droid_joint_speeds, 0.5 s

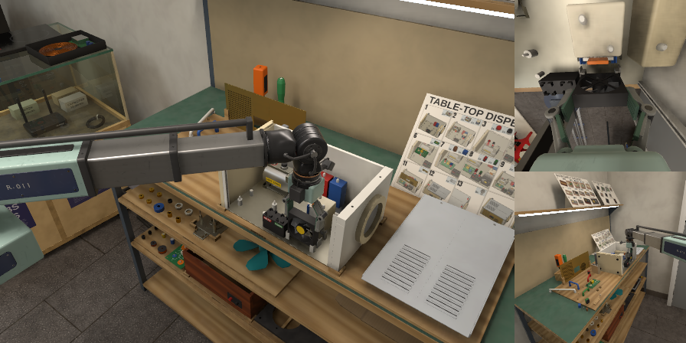R joints 42 90 154 161 0 -90 -42, 628 -515 99, 0 0 -100, 0 -100 0, 79. Torso joints 701. Base. Camera -33 -926 829, 61 52 -60, 63 -77 -2

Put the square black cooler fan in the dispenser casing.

[0.00, -0.03, 0.000, 0.000, 0.00, 0.03, 0.00, 0.29, 0.000, 0.000, 0.000, 0.000]
